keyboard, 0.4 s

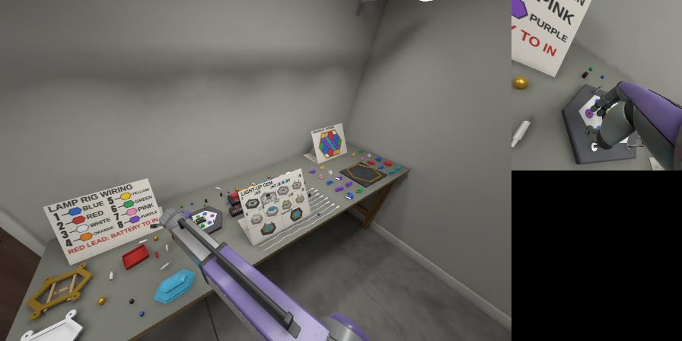R -383 763 571, 1 100 0, -17 0 98, 27, tips 15 27 122, 24 68 123, 7 69 123, -8 31 78, -18 32 70. Base. Camera 1703, 0 57 82, 100 0 0

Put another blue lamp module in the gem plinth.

> a13 f2 s80 q16
